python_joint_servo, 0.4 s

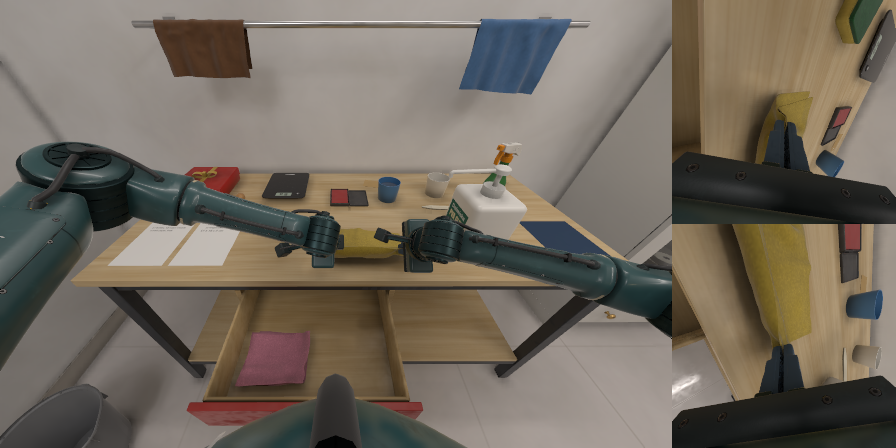R joints 69 48 -82 116 34 -74 -17, 533 -174 809, 67 0 -74, 74 0 67, 2. L joints 99 15 -116 101 48 -67 12, 546 28 807, 67 1 -75, 75 0 67, 3. Torso joints 276. Base. Head 0 38. Camera 116 0 1216, 79 0 -62, 0 -100 0
right.servo_j([1.203, 0.831, -1.431, 2.020, 0.595, -1.293, -0.292])
right.gripper.move(0.002)
left.servo_j([1.720, 0.268, -2.030, 1.756, 0.844, -1.171, 0.210])
left.gripper.move(0.003)
torso.move(0.276)
base.move(0.000, 0.000, 0.000)
head.move(-0.001, 0.663)

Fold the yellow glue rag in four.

right.servo_j([1.158, 0.855, -1.459, 2.078, 0.528, -1.298, -0.237])
right.gripper.move(0.003)
left.servo_j([1.686, 0.267, -2.049, 1.811, 0.785, -1.209, 0.280])
left.gripper.move(0.004)
